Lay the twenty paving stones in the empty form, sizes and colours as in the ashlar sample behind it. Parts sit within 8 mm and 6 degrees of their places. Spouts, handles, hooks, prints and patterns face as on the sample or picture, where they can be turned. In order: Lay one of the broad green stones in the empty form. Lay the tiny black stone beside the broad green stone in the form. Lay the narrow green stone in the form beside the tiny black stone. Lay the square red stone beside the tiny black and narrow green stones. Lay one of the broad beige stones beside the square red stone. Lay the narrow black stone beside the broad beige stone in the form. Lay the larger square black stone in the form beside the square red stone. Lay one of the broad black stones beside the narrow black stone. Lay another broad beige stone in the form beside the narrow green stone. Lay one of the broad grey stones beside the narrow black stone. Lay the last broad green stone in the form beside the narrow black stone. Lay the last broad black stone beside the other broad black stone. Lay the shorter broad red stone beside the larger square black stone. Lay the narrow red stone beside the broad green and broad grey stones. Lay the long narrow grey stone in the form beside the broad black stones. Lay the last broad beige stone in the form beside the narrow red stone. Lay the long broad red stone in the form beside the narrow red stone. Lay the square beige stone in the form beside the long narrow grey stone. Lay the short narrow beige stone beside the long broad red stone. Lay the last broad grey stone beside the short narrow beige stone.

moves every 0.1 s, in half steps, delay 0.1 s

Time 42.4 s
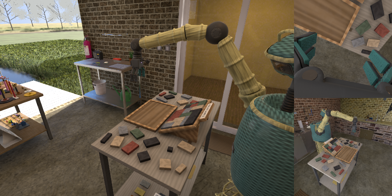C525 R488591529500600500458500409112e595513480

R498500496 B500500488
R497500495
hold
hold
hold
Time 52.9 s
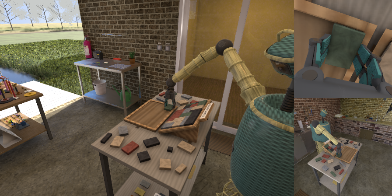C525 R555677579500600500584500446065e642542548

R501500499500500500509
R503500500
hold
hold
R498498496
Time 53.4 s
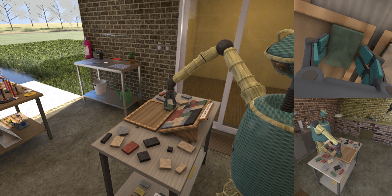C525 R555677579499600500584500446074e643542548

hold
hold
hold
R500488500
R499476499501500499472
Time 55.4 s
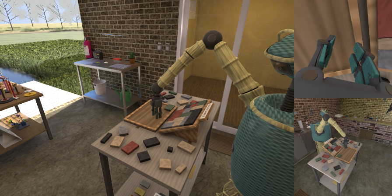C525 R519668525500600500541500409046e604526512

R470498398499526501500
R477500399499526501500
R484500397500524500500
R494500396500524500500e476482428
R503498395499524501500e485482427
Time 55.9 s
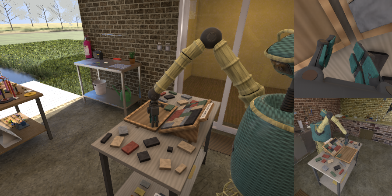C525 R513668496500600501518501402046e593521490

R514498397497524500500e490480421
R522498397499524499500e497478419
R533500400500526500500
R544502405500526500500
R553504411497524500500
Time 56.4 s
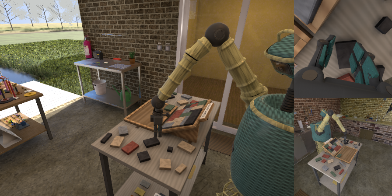C525 R519668468500600501494501400046e591515467

R559510416497524500500
R558514429499524499500
R555514442500524500500
R542512459500518500500
R526508477499512499500
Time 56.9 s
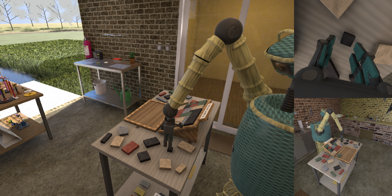C525 R534671449499600501471501404046e595510447

R511504491
hold
hold
hold
R499510499500502500500
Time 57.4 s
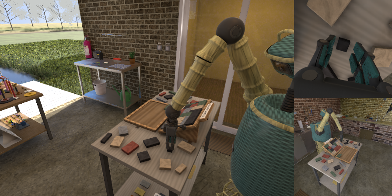C525 R537672447500600500468500405046e595509445

R499520499500504500500
R499526499
R499524499
R500518500
R500510500
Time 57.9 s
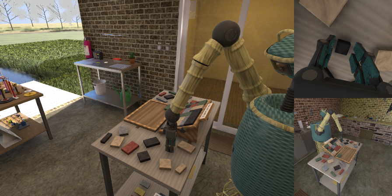C525 R536677446500600500466500406046e591512444

hold
hold
R500500500500500500475
hold
hold
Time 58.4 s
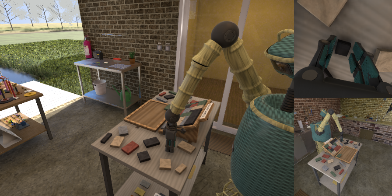C525 R536678446500600500466500406034e590513444

hold
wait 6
R500490500
R500476503500502500500
R495456509500506500500
R486436519500512500500
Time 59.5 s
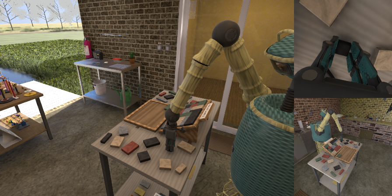C525 R536676447500600500466500406031e592512444

R474424541500522500500
R467426561500530500500
R465440581500534500500
R469458595500534500500
R478476603500534500500
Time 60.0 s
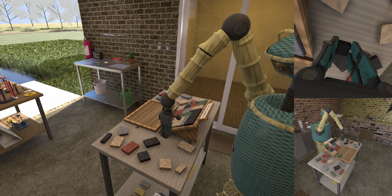C525 R529658460500600500446499416031e602505447

R487492604501534501500
R493498604503534500500
R499500603503534500500
R503502605501534499500
R507500606501534501500
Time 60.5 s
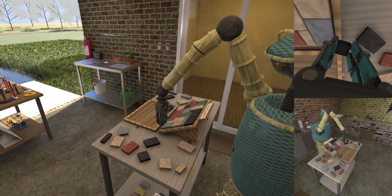C525 R525655488500600499422499438031e599507457

R512500604501532501500
R514500601503532500500
R516500603501534499500
R516500603501534499500
R519500602501534501500
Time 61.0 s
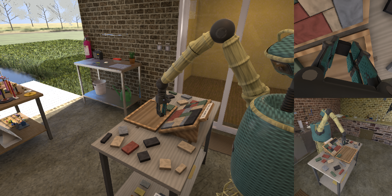C525 R528655517500600499406500466031e597511469

R523500601501534501500
R524498602503534500500
R524500599501534499500
R524500599500534500500
R527500602501534501500
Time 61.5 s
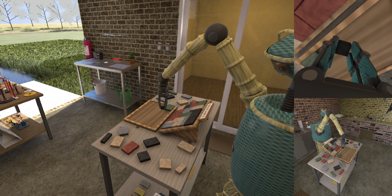C525 R534655546500600499400500498031e595516481

R530502602503532500500
R530506599501532499500
R528518598500534500500
R530532596501534501500
R528544589503534500500
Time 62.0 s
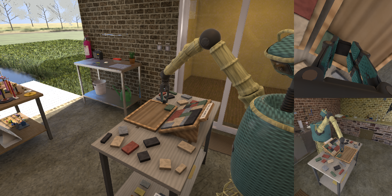C525 R542657574500600499405500530031e592524495

R524548575501532499500
R518538551501524499500
R512524529501516501500
R505508512501508501500
hold
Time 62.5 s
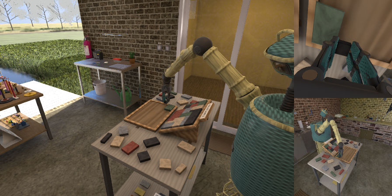C525 R547668592500600499415500553031e588534507

hold
R498500496
hold
hold
hold
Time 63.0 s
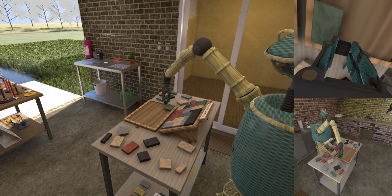C525 R547668592500600500416500554031e588535507

R500498497
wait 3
R499504499
R499510499
R500516500
R501516499
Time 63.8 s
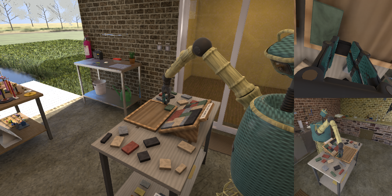C525 R547669592500600500416500554031e588535508

R505514497
R511512497
R510510498
R504508501
R501506501
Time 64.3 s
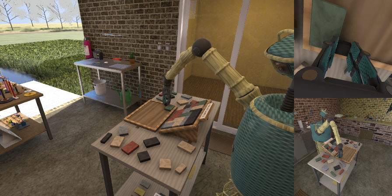C525 R549673592500600500416500554031e588537509

R500502500500500500510
R500500500500500500503
hold
hold
hold
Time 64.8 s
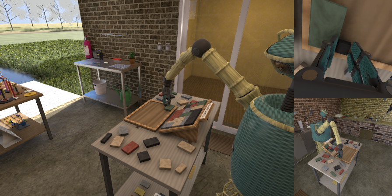C525 R549674592500600500416500554034e588537510

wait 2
R499492499
R500484500500500500511
R503476508500494500500
R508472518500488500500
R513478536500478500500
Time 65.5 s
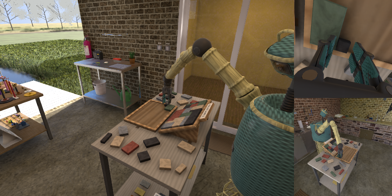C525 R549671593500600500415500552045e589536510

R518490551500470500500
R524498567500466500500
R527500575500464500500
R530498578501464501500
R530498578501466501500
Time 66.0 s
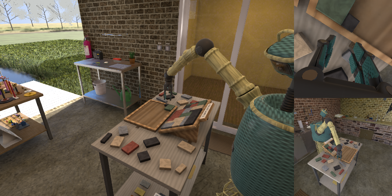C525 R554668608500600499404500527045e597539522

R528500576500466500500
R530500578500466500500
R530500578501466501500
R530498578501466501500
R530498578503466500500
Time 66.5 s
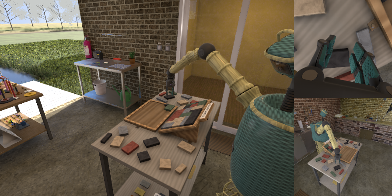C525 R562668630500600499400500494045e608548538

R527498578503466500500
R528500576501466501500
R527502575500466500500
R528506576500464500500
R526510576501464501500
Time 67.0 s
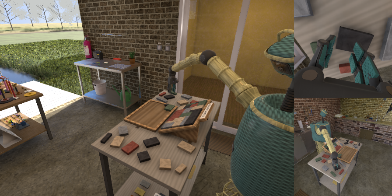C525 R570668652500600499407500462045e617563552

R527514569501466501500
R523514558503468500500
R515512540503476500500
R507506522501484501500
R502500507501492501500
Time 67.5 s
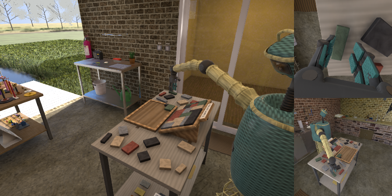C525 R576672669500600499423500436045e621582562

hold
R495494493
hold
R495494493 B500500499
R494496492500498500500 B501500497
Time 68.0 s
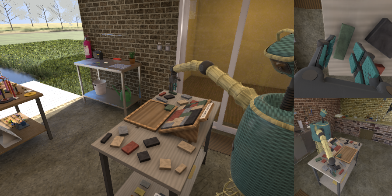C525 R577673671500600500425499433045e621583562

R491500489 B503500494
R488504489500498500500 B505500489
R487504488500498500500 B506500485
R482504487500496500500 B508500482
R473502482500494500500 B509500480
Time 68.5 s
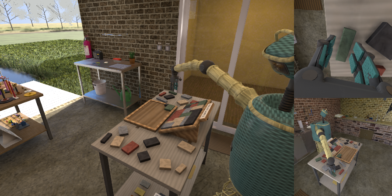C525 R580672671500600500425500434045e624582563

R459498477500494500500 B509500480
R450496472500494500500 B508500482
R445494472500494500500 B507500483
R448496475500494500500 B506500486
R452498479500494500500 B504500490
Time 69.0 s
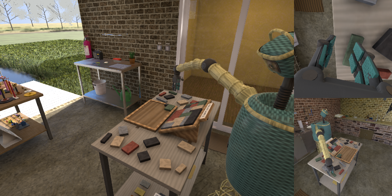C525 R586673673500600500424500435045e626579565

R457498485500496500500 B502500495
R463500491500496500500
R468500493
R477500493500498500500
R485496492
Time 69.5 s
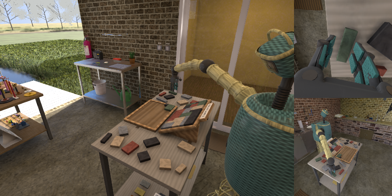C525 R579673671500600500425500434045e623581564

hold
R499498499
hold
hold
hold
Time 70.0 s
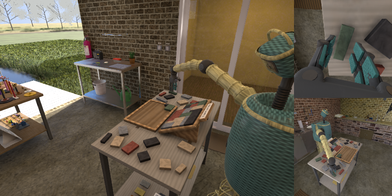C525 R577673671500600500425500433045e622581564

R501508499
R501520499500498500500
R501526499
R501522499
R501514499
R500508497
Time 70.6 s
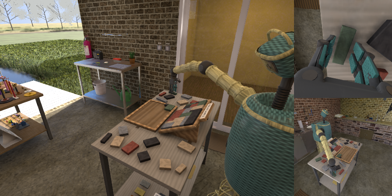C525 R577678671500600499426500433045e621584565

R499504499
hold
hold
R500496497501500499476
hold
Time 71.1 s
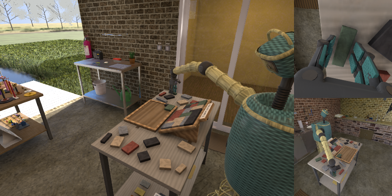C525 R577679671500600500426500433045e621585565

hold
hold
hold
hold
R501482499
R500462497
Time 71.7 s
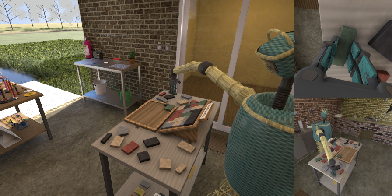C525 R577679671500600500426500433031e621584565

R495440490501498501500
R488428481501496501500
R478440464500496500500
R469466451499494499500
R461488438499492499500
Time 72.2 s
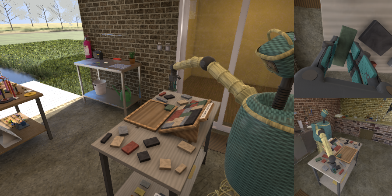C525 R575666667500600501427500431031e622573561

R456494432500494500500
R455494427500494500500
R455494427500492500500
R455498430500492500500
R455498430499494499500
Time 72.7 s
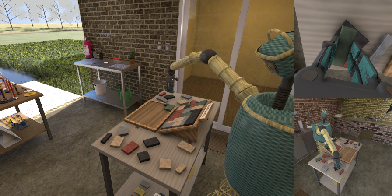C525 R563664648500600501432501426031e618558552

R456498429497494500500
R455496427499492501500
R456496429500492500500
R455494427500494500500
R455498427500494500500
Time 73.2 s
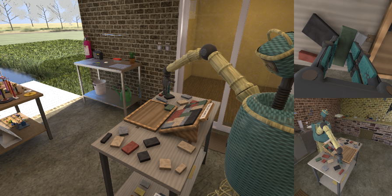C525 R551664629500600500438500422031e612548543

R456498429500494500500
R455502430500494500500
R455508430499492499500
R460512437499492499500
R466514445499494501500
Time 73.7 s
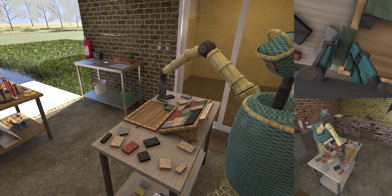C525 R539665610500600501443501418031e605542533

R476510460499496501500
R487504475
R492500491500498500500
hold
hold
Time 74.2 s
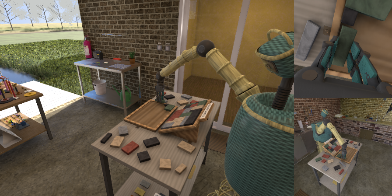C525 R534668601500600500446500416031e602541530

R501498499
hold
R500506500
R500514503
R500518503
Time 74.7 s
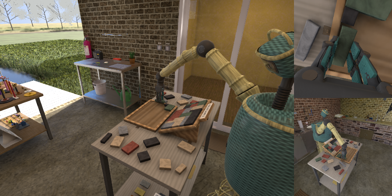C525 R534669601500600500446500416031e602541530

R500520500
R503518497
R505516497
R508512500
R510508501
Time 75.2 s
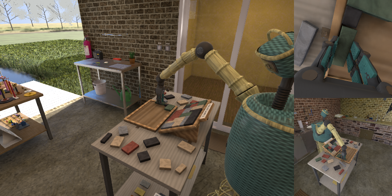C525 R534675601500600500446500416031e600544531

R506504500
R501502499500500500510
R501500499500500500509
hold
hold
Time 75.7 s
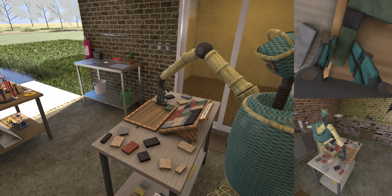C525 R535676601500600500446500416041e601544532

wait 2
R500490500
R501480499500500500538
R511468499
R524462500
R544470502500502500500
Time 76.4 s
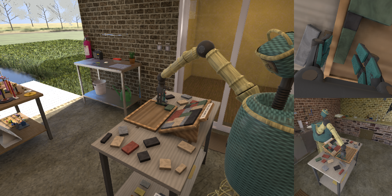C525 R537671601500600500446500416071e603542531

R564484503
R582496504500502500500
R594498506500502500500
R597500506500504500500
R598500504
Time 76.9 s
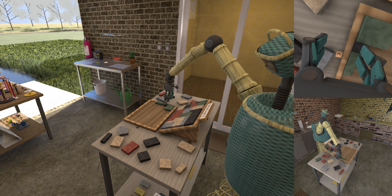C525 R558668603499600500444500417079e615534532

R596500503
R597498506500502500500
R597498506500504500500
R595498505500504497500
R596500503
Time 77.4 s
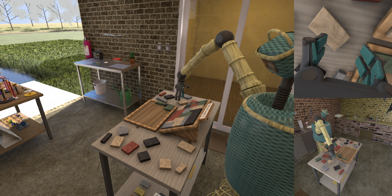C525 R585668605499600500442499419079e633527534

R595502505499502499500
R597508506500502500500
R597514506501504499500
R585518504
R571518504
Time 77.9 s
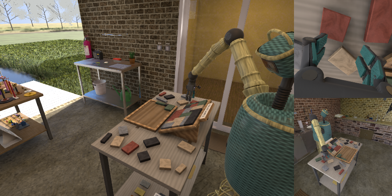C525 R611671606499600500439500420079e649524535

R552516501499502499500
R531510501
R513504501
hold
hold
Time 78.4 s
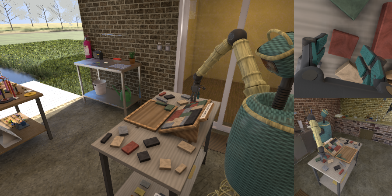C525 R621674607499600499439499421079e656525537

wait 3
R499498499
hold
hold
R500508500
R500516500
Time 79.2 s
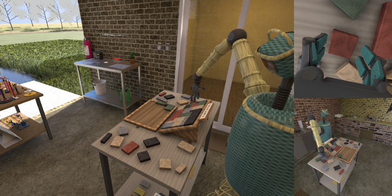C525 R621674607500600500439499421079e656525537

R500520500
R501520499
R501514499
R501506499
R499502499
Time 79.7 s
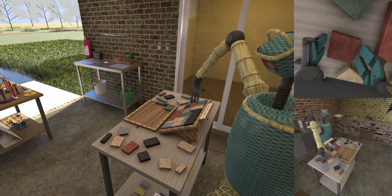C525 R621679607500600499439499421079e654528540

R499500499
hold
R500498500501500499476
hold
hold
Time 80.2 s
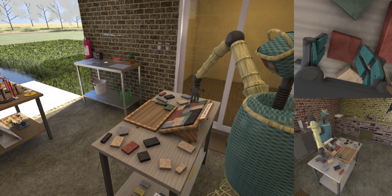C525 R621679607500600500439500421071e654528540

hold
hold
hold
R500482497
R499462499
R493440496
